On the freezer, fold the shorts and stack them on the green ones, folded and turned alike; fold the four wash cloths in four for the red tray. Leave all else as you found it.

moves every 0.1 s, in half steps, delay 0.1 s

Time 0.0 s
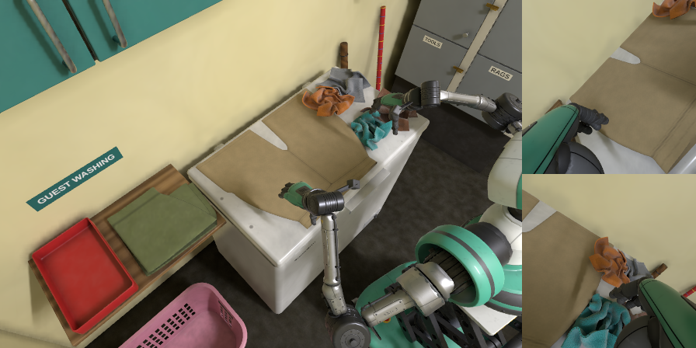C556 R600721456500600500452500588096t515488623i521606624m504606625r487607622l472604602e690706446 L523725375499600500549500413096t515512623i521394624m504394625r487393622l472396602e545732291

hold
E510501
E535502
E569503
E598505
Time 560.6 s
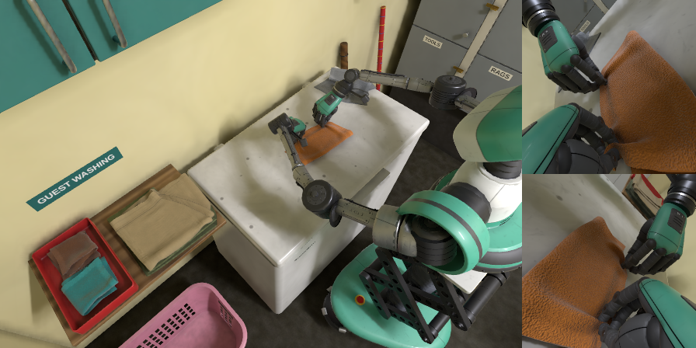C556 R557762495492599509418499443000t518547620i523559626m504553623r487553622l472554610e651703468 L524762471489599512430501428000t518452620i522438626m503446623r487446622l472444610e536710372

Rt503529482i498474488m501492496r500499500 Ll501501500
Rt504529482i501473488r500499500l500499500 Lt504472482
Li501527488
Rt504530481m500491496
hold
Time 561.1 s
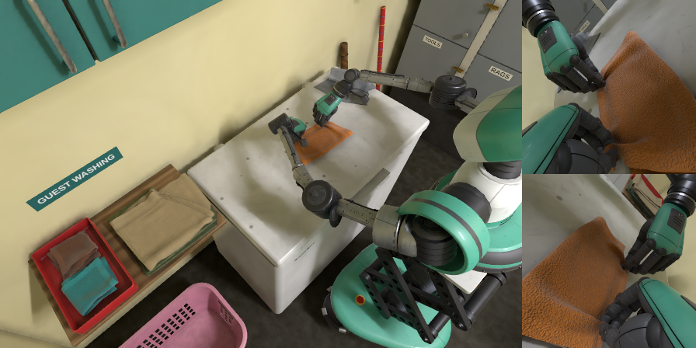C556 R557762495492599509418499443000t517547620i520560626m504553623r487551622l472553610e650703468 L524762471489599512430501428000t517452620i519438626m503446623r487448622l473445609e536710372

Rr500499500
Ri500472487l500499500
Rm502492496
R500502500 L498504499
R504492495e509488508 L501494496
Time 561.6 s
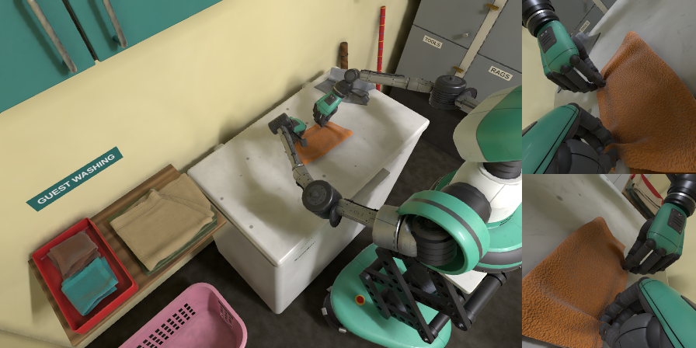C556 R557762495492599509418499443000t518547620i521560626m504551623r487550622l472552610e651703468 L524762471489599512430501428000t517452620i519438626m503446623r487448622l473445609e536710372

R506480490 L503480490
R507472488 L506472487
R507470485 L507468485
R507472485 L507472485
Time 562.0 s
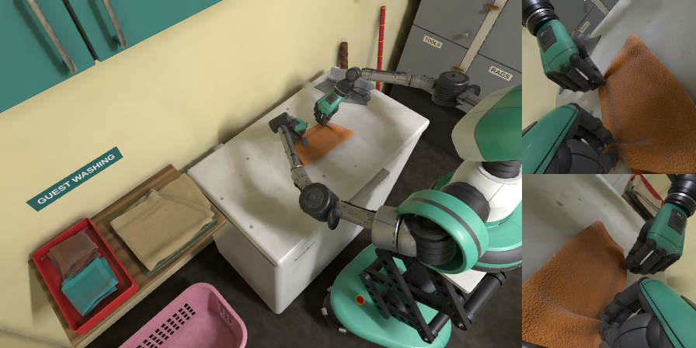C556 R558758493493599509418499443000t518547621i521560626m504552623r487550622l472552610e655700470 L525758469489599511430500428000t517452620i519438626m503446623r487448622l473445609e533710368

R507474485 L507474485
R507476485 L509478484
R509478484 L507478482
R508478481 L508478481
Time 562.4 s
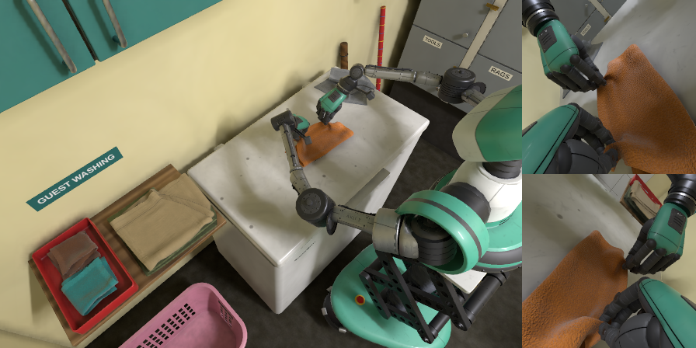C556 R560753489493599509418499443000t518547621i521560626m504552623r487550622l472552610e659698472 L526753466489599511430500428000t517452620i519438626m503446623r487448622l473445609e531710364

R508478481 L508480481
R510480479 L510482479
R508484481 L510484482
R505492488 L507490488
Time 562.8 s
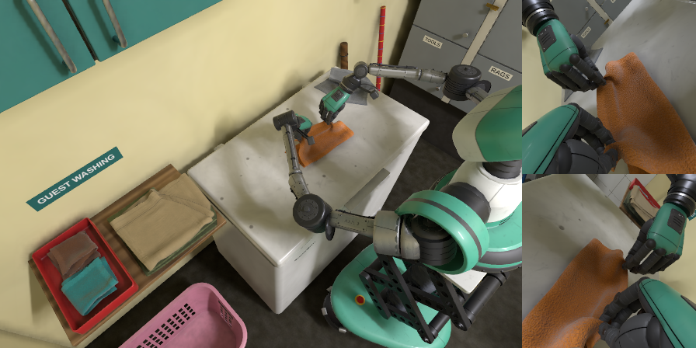C556 R562749485493599509418499443000t518547621i521560626m504552623r487550622l472552610e663696473 L528748461489599511430500428000t517452620i519438626m503446623r487448622l473445609e528710359

hold
R502500501 L500500500498500499500
hold
L500500500
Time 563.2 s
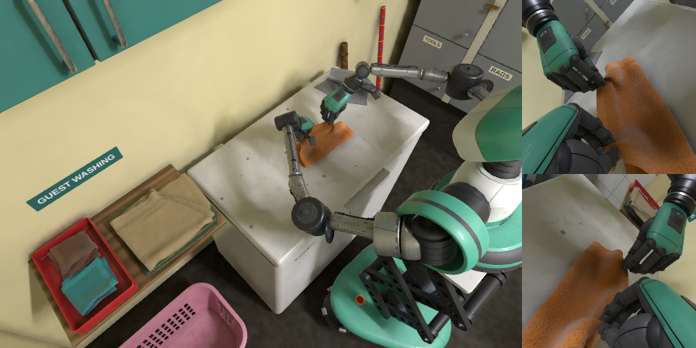C556 R562748484493599509418499443000t518547621i521560626m504552623r487550622l472552610e663696473 L529748460489599511431500428000t517452620i519438626m503446623r487448622l473445609e528710359

R503496497 L503498497
R513484482 L513486482
R523472470e533482507 L523472467
R524470465e533480507 L527468462
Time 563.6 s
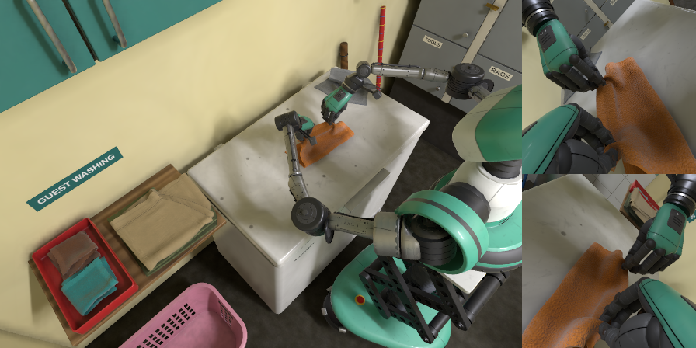C556 R563747483493599509418499443000t518547621i521560626m504552623r487550622l472552610e665696473 L530747459489599511430500428000t517452620i519438626m503446623r487448622l473445609e527710357

R521474468 L523472467e486490467
R518482476 L518482476
R511484483 L513486482
R506490490 L509492486
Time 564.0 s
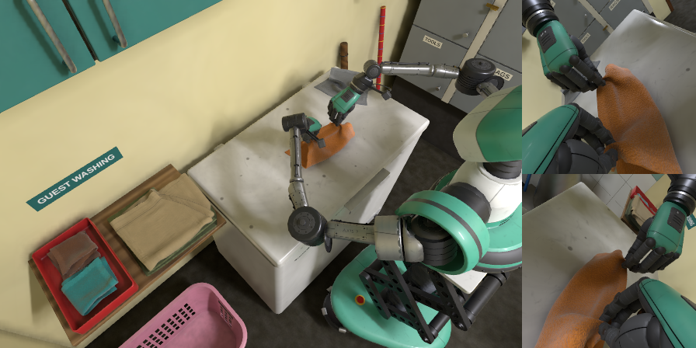C556 R568741476493599509418499443000t518547621i521560626m504552623r487550622l472552610e672692475 L535741452489599511431500428000t517452620i519438626m503446623r487448622l473445609e524708349

R504494495 L504494493
R499502502 L499500502
R494508508 L492508509
R486516514 L486516517
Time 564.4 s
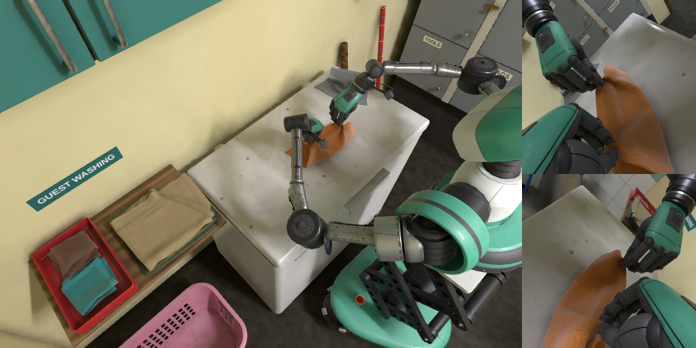C556 R568740475493599509418499443000t518547621i521560626m504552623r487550622l472552610e671692475 L535740451489599511431500428000t517452620i519438626m503446623r487448622l473445609e524708349

R479522522 L482522521
R479526522 L481524523
R482526521 L479524522
R483524520 L482524519
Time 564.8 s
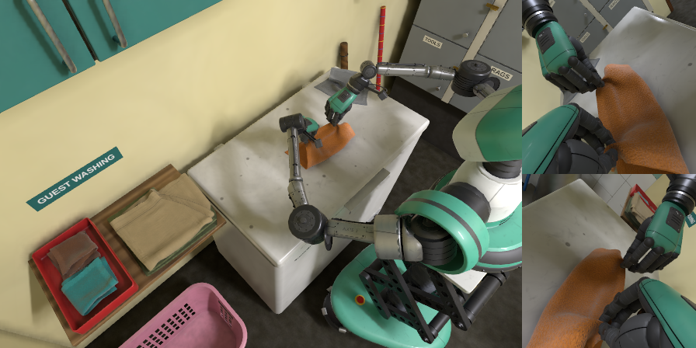C556 R564745480493599509418499443000t518547621i521560626m504552623r487550622l472552610e666695474 L531745455489599511430500428000t517452620i519438626m503446623r487448622l473445609e526709354

R483522517 L486524517
R487524515 L486526517
R487526515 L486526517
R488526514 L490526515
